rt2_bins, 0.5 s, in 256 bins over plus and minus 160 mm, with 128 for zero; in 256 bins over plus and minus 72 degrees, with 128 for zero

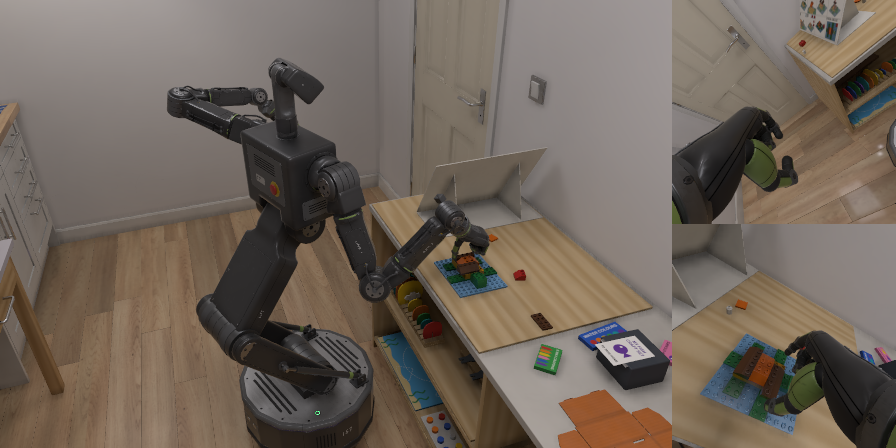R 371 -428 107, 7 20 -98, 94 -35 -1, 53, tips 15 0 124, 15 93 125, 7 44 74, -9 40 66, -21 39 60. L 278 423 231, 1 1 -100, -92 39 -1, 18, tips 17 -24 106, 17 -70 108, 7 -44 74, -10 -40 66, -21 -39 59. Base. Camera -788 -1361 1118, 49 69 -52, 80 -60 -5

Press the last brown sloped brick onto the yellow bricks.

0 161 165 128 129 128 138 114 128 128 128 128 128 128 128 128 128 128 128 128 128 128 128 128 128 128 128 128 128 207 128 128 128 128 128 128 128 128 128 128 128 128 128 128 128 126 122 118
